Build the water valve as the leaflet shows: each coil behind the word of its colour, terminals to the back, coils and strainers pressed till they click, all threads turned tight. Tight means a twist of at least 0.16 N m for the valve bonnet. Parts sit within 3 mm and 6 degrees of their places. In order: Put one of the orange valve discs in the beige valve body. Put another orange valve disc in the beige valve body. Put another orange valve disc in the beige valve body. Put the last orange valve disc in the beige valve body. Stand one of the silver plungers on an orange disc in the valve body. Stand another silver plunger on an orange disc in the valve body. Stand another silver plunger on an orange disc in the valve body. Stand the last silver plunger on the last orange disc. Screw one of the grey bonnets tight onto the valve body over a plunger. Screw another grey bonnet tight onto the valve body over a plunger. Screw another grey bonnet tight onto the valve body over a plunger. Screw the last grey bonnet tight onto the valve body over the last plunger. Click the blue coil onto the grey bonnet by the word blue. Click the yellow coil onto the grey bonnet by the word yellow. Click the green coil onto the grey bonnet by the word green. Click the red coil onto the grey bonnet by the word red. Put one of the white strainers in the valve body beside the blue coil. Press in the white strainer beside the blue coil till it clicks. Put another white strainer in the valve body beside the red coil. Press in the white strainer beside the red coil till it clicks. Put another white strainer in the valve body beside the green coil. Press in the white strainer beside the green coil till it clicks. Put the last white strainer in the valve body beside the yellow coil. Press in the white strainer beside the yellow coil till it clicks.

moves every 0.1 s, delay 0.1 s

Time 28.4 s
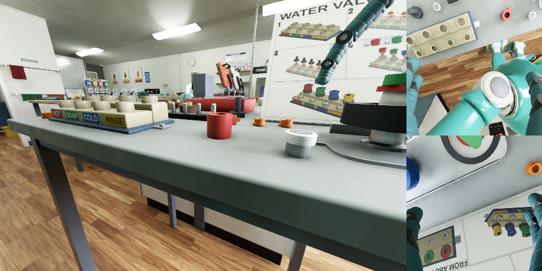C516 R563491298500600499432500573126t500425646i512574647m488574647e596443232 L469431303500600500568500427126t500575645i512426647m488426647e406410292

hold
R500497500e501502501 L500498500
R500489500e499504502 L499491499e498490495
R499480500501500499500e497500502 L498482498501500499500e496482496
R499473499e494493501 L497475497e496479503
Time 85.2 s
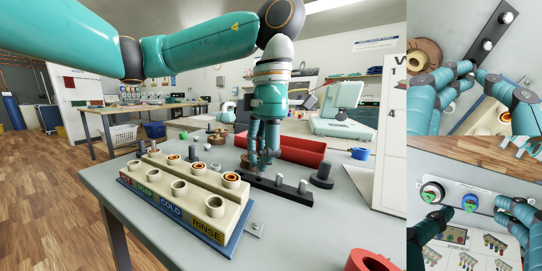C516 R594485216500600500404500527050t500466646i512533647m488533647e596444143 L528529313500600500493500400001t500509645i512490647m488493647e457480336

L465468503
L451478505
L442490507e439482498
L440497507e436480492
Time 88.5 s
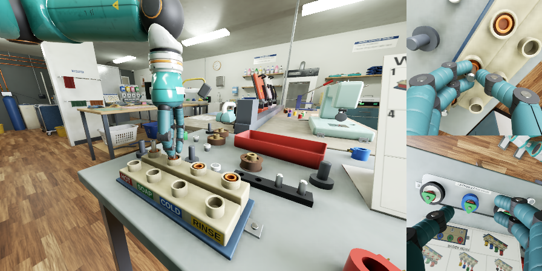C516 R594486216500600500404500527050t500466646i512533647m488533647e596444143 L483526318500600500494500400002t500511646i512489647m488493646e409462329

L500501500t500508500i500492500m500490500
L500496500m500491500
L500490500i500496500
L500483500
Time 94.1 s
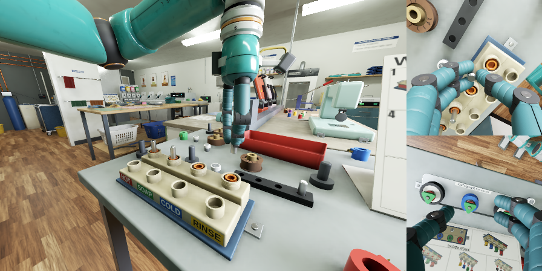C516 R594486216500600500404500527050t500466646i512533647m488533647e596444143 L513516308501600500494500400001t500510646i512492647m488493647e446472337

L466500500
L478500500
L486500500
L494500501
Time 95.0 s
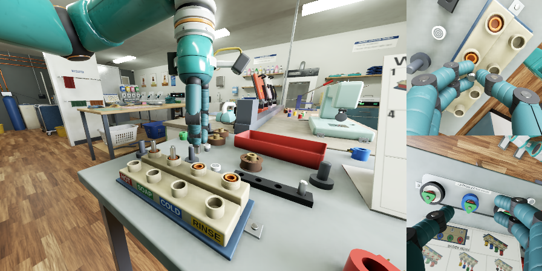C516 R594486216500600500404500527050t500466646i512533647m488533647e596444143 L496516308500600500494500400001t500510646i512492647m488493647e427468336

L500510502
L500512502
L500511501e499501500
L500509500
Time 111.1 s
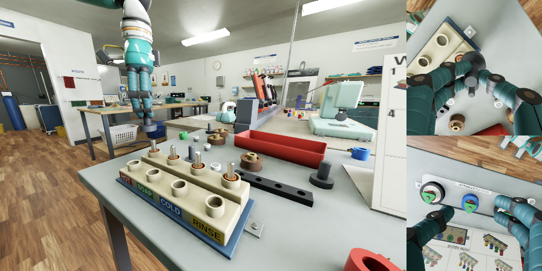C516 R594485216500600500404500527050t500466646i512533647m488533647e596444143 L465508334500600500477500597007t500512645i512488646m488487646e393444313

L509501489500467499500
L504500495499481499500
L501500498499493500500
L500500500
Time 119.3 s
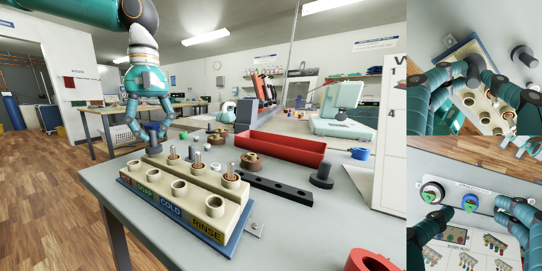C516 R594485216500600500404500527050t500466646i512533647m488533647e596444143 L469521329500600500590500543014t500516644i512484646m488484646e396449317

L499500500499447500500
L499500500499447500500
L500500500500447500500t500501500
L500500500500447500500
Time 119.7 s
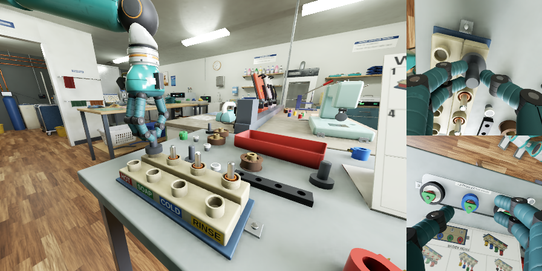C516 R594485216500600500404500527050t500466646i512533647m488533647e596444143 L469521329500600500541500591014t500515644i512484646m488484646e396448317

L499500500499447500500t500502500
L499500500499447500500t500502501i500499500m500499500
L500500500500446500500
L500500500500447500500t500498501i500503500m500503500
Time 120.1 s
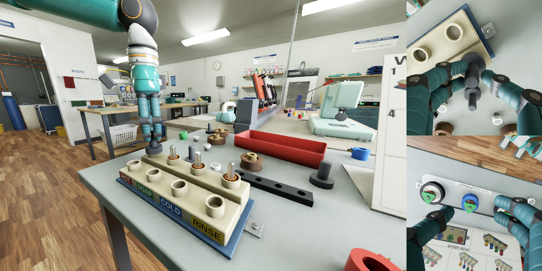C516 R594485216500600500404500527050t500466646i512533647m488533647e596444143 L468521329500600500455500589016t500517645i512484646m488483646e396448317

L500500500500447500500t500496501i500503501
L500500500499448500500i500503501m500504501
L500500500499458500500t500495500i500499500m500504500
L500500500500469500500t500499500m500504500
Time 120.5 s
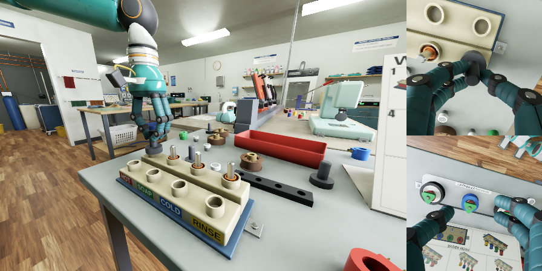C516 R594485216500600500404500527050t500466646i512533647m488533647e596444143 L468521329500600500406500533011t500515646i512486647m488487647e396448317

L500500500500483500500m500505500
Lm500505500
Lm500505500
Lt500498499m500503500
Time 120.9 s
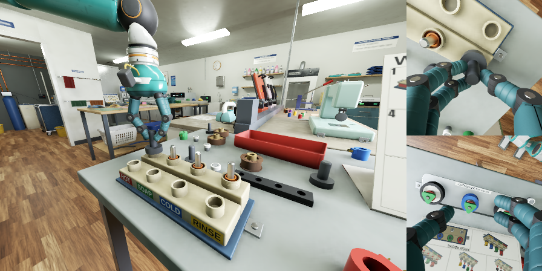C516 R594485216500600500404500527050t500466646i512533647m488533647e596444143 L468521329500600500401500512010t500515646i512484646m488491647e396448317

L500500499500503500500t500493497i500503499m500503498
L500500499500515500500t500489496i500507498m500506497
L500500500500530500500t500485494i500510497m500510495
L500500500500543500500t500486494
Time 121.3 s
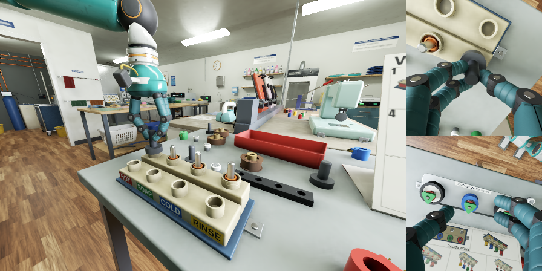C516 R594485216500600500404500527050t500466646i512533647m488533647e596444143 L468521329500600500404500527006t500512645i512485646m488493646e396448317

L500500499500551500500i500511496m500509496
L500500499501555500500t500487494
L500500499501556500500
L500500499500555500500
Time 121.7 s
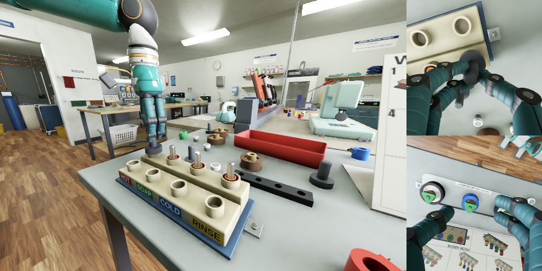C516 R594485216500600500404500527050t500466646i512533647m488533647e596444143 L469521330500600500449500586004t500511645i512485646m488494646e396448317

L499500499500555501500
L498500499501556501500
L498500499501556500500
L497500500500556500500
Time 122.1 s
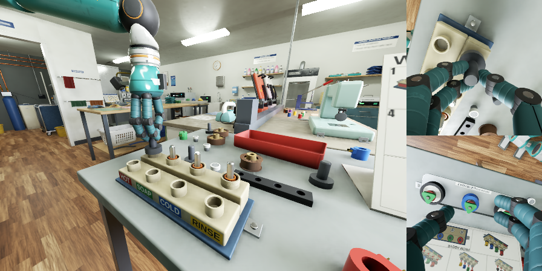C516 R594485216500600500404500527050t500466646i512533647m488533647e595444143 L469521329500600500517500598004t500511645i512485646m488494646e396449318

L497500500500556501500
L497500501501556501500
L497500501501555501500
L497500502501555500500
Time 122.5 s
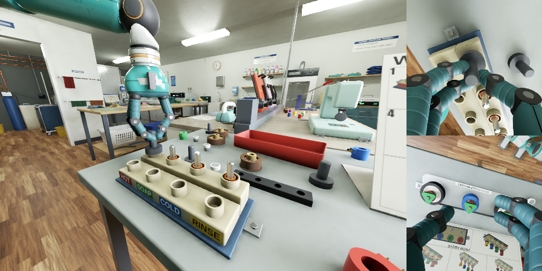C516 R594485216500600500404500527050t500466646i512533647m488533647e595444143 L470521329500600500589500545004t500511645i512486646m488494646e396450318

L497500502501556500500
L497500503501555500500m500507497
L497500503501556500500
L498500504501555500500
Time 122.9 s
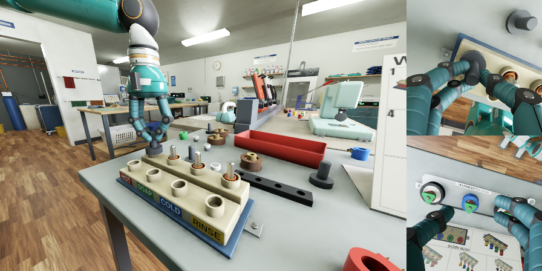C516 R594485216500600500404500527050t500466646i512533647m488533647e596444143 L469522328500600499594499466004t500512645i512486646m488495646e396449318

L499500504501555500500
L499500504501555500500
L499500504501555500500
L500500504501556500500m500505498
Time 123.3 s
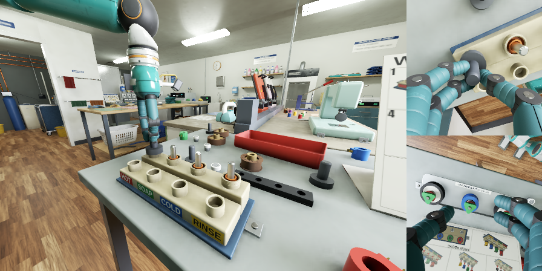C516 R594485216500600500404500527050t500466646i512533647m488533647e596444143 L469522328500600499549499413004t500512645i512486646m488495645e396449318

L500500503501556499500
L500500503501555499500
L501500503501556500500
L501500503501556500500
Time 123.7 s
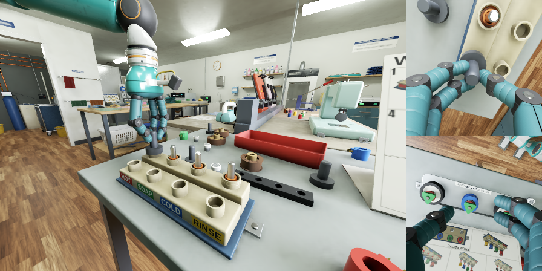C516 R594485216500600500404500527050t500466646i512533647m488533647e596444143 L468522329500600500460500408004t500512645i512486646m488495646e396448317

L501500502500555499500
L501500502500548499500
L502500501501538500500
L502499500501523500500
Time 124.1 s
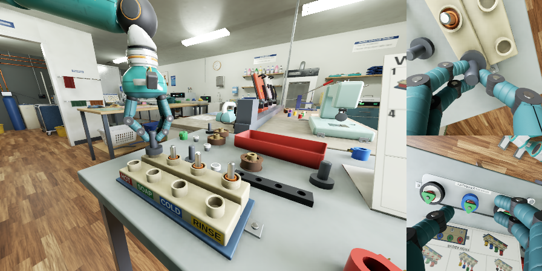C516 R594485216500600500404500527050t500466646i512533647m488533647e596444143 L468522329500600499411500454004t500512645i512486646m488495646e396448317

L501499500
L501500500
hold
Lt500491496i500507498m500503499
Lt500497499i500502499m500501500
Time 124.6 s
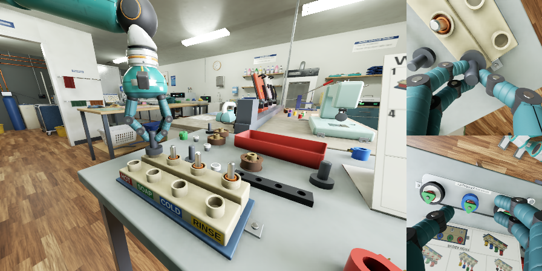C516 R594485216500600500404500527050t500466646i512533647m488533647e596444143 L468522329500600500404500473006t500513646i512485646m488494646e396448317

Lt500501500i500499500m500499500
Lt500502500i500498500m500498500
Lt500503500i500497500m500497500
Lt500504500i500496500m500495500
Li500495500m500488500
Li500498501m500487501
Li500502501m500489501
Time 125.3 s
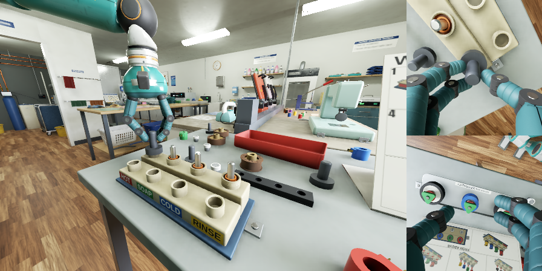C516 R594485216500600500404500527050t500466646i512533647m488533647e596444143 L468522329500600500404500473015t500517646i512481646m488489646e396448317

Li500502500m500497501
L500500500500499500500m500501500
L500500500500493500500
L500500500500484500500
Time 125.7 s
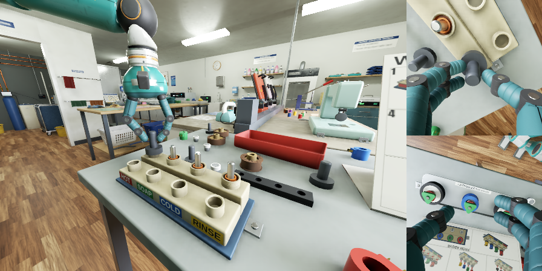C516 R594485216500600500404500527050t500466646i512533647m488533647e596444143 L468522329500600500404500472019t500518646i512482647m488481647e396448317

L500500500500470500500
L500500500500457500500
L500500500499451500500
L501500499499448500500
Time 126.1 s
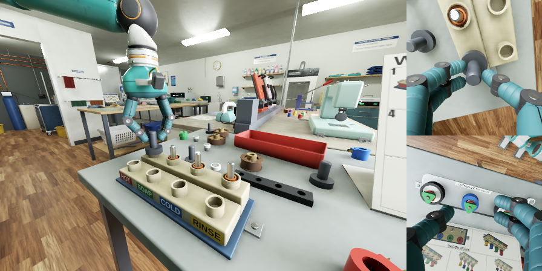C516 R594485216500600500404500527050t500466646i512533647m488533647e596444143 L468522329500600500424500435019t500518646i512482646m488482647e396448317

L501500499500447500500
L500500500500447500500
L500500500500447500500
L501500500500446500500
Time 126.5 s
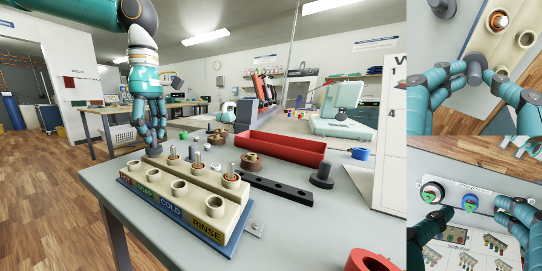C516 R594485216500600500404500527050t500466646i512533647m488533647e596444143 L469522329500600500492500400019t500518646i512482646m488482647e396448317

L501500500500447500500
L500500501499447500500
L500500501499447500500
L500500500500447500500
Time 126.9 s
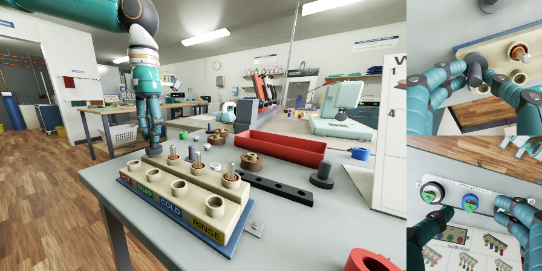C516 R594485216500600500404500527050t500466646i512533647m488533647e596444143 L469522329500600500566500425019t500518646i512482646m488482647e396449318

L500500500500447500500
L500500501500447500500
L500500501500447500500
L500500501500447500500
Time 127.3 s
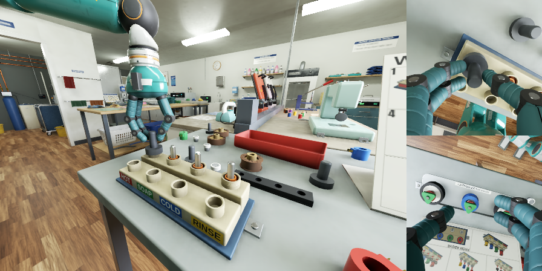C516 R594485216500600500404500527050t500466646i512533647m488533647e596444143 L469522329500600500600500494019t500518646i512482646m488482647e396449318

L500500500500447500500
L500500500500447500500
L500500500499447500500
L500500500499447500500
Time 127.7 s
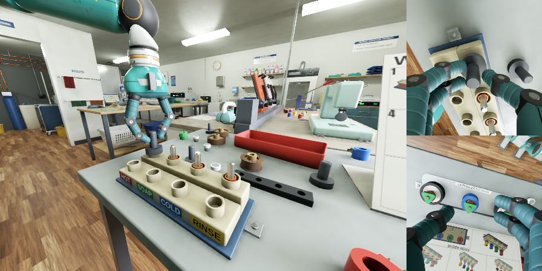C516 R594485216500600500404500527050t500466646i512533647m488533647e596444143 L469522329500600500574500567019t500518646i512482646m488482647e396449318

L499500501500447500500
L499500501500447500500
L499500500500447500500
L500500500500447500500
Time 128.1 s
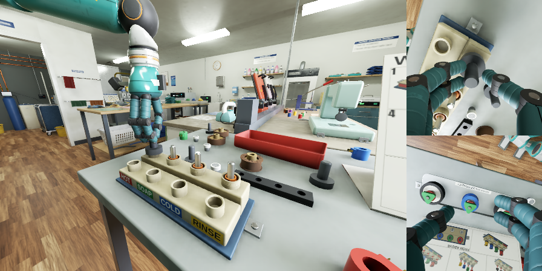C516 R594485216500600500404500527050t500466646i512533647m488533647e596444143 L469522330500600500504500600019t500518646i512482646m488482647e396449317

L500500500499446500500
L500500499499446500500t500495500i500504500m500504500
L499500499500447500500t500494500i500505500m500505500
L499500500500449500500t500494500m500505500
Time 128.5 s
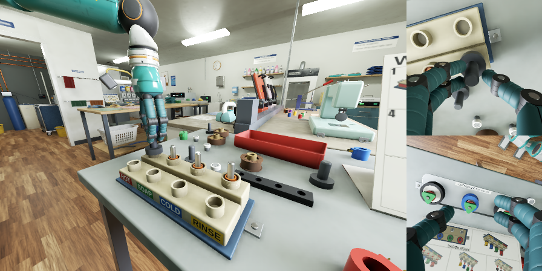C516 R594485216500600500404500527050t500466646i512533647m488533647e596444143 L468522329500600500431500572017t500517646i512483646m488483647e396449317

L500500500500457500500t500494500i500505500m500505500
L501500500500469500500t500499500i500499500m500505500
L500500500500484500500t500500499i500499500m500505500
Lt500494498i500503499m500502499
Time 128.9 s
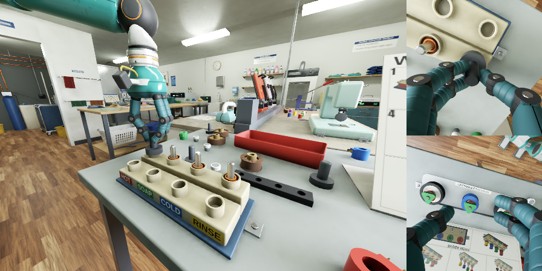C516 R594485216500600500404500527050t500466646i512533647m488533647e596444143 L468522329500600500402500518009t500513647i512486647m488488647e396448317

L500500500500499500500t500488495i500509497m500505497
Lt500487495i500510497m500506497
hold
L501500500500503500500
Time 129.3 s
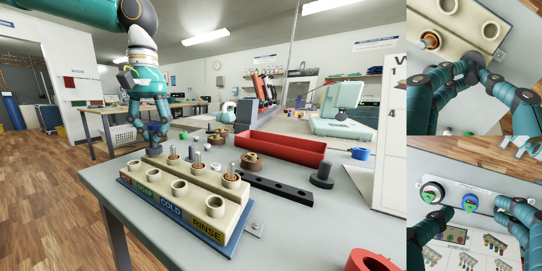C516 R594485216500600500404500527050t500466646i512533647m488533647e596444143 L468522329500600500401500513007t500512646i512486647m488489646e396448317

L501500500500516500500i500510496
L501500500500530500500
L501500500500542500500t500487495i500511496
L501500500500551500500t500489495i500510496
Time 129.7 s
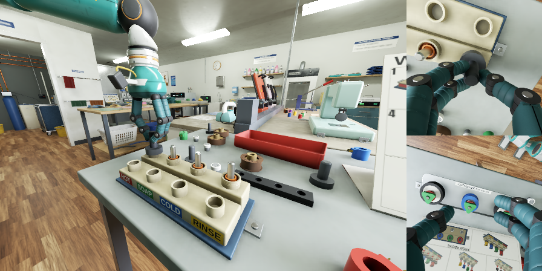C516 R594485216500600500404500527050t500466646i512533647m488533647e596444143 L468522329500600500410500543006t500512646i512486647m488490646e396449317

L500500500500554500500t500488495i500511496
L500500500500555500500t500486494i500512495m500507497
L500500499500555500500t500488495i500511496m500506498
L499500499500555500500t500487494i500512495m500507497
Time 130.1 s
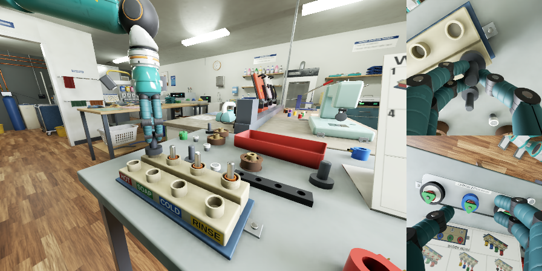C516 R594485216500600500404500527050t500466646i512533647m488533647e596444143 L469522330500600500468500595006t500511646i512486647m488490646e396449317

L499500499501555500500t500485493i500513495m500508497
L499500499501555500500
L498500500501555501500
L498500500500555501500
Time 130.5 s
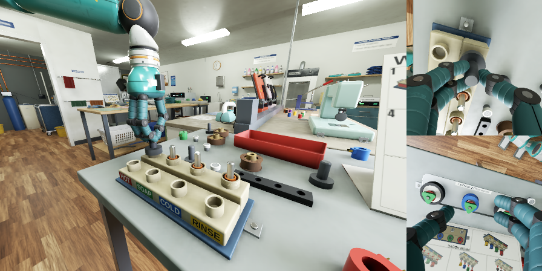C516 R594485216500600500404500527050t500466646i512533647m488533647e596444143 L469522329501600500548500588006t500511646i512486647m488490646e396449318

L498500500500555501500
L497500501501555500500
L497500501501554500500
L497500501501554501500
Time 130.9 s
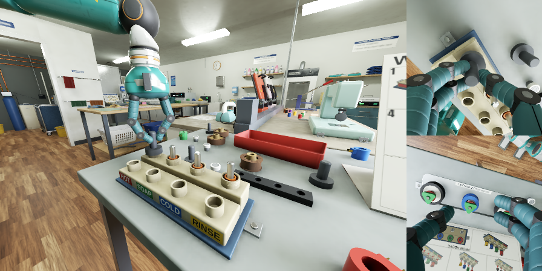C516 R594485216500600500404500527050t500466646i512533647m488533647e596444143 L469522329501600500597499525006t500512646i512487647m488490646e396450318

L497500502501555501500
L497500502501556500500
L498500502501555500500
L498500503501555500500
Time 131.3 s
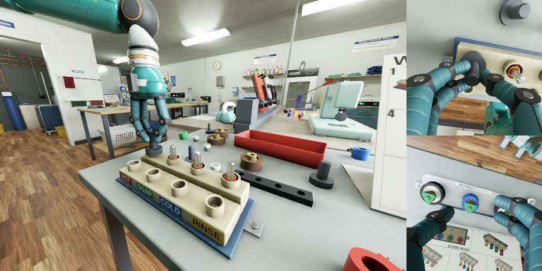C516 R594485216500600500404500527050t500466646i512533647m488533647e596444143 L469522328500600500584499446006t500512646i512487647m488491646e396450318

L498500503501555500500
L499500503501555500500
L499500503501555500500
L499500503501555500500
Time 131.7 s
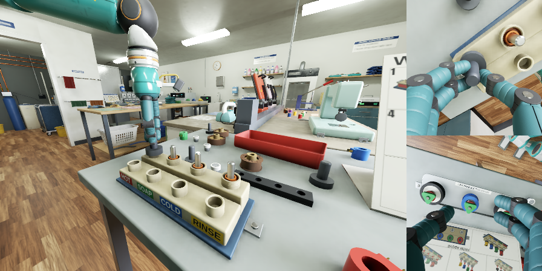C516 R594485216500600500404500527050t500466646i512533647m488533647e596444143 L469522328500600500518500402006t500512646i512487647m488491646e396449317

L500500503501554500500
L500500503501555500500
L500500503501555500500
L500500502501554500500
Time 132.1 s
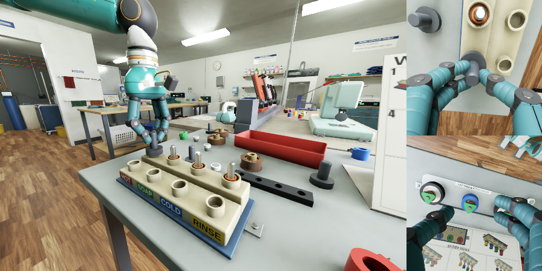C516 R594485216500600500404500527050t500466646i512533647m488533647e596444143 L468522329500600500440500420006t500512646i512487647m488491646e396448317

L501500502500547500500
L501500502500538500500
L501500501500522500500
hold
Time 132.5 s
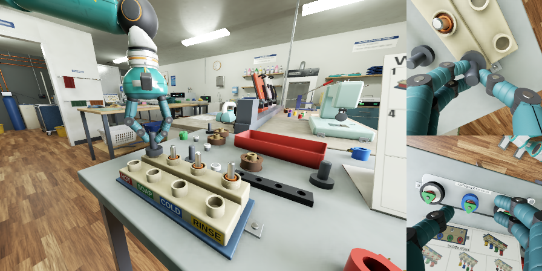C516 R594485216500600500404500527050t500466646i512533647m488533647e596444143 L468522329500600500404500471006t500512646i512487647m488491646e396449317

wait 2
Lt500492497i500506498m500503499
Lt500501500i500501500m500501500
L501500501t500502500i500499500m500498500
Lt500502500i500497500m500497500
Lt500503500i500496500m500496500
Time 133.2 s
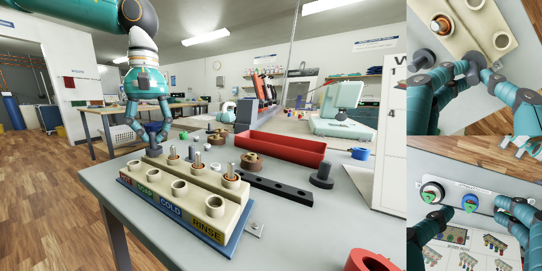C516 R594485216500600500404500527050t500466646i512533647m488533647e596444143 L468522329500600500404500473010t500515646i512486647m488490646e396449317

Lt500507499i500492500m500491500
L500500500t500516499i500485500m500484500
L500500500500501500500m500483500
hold
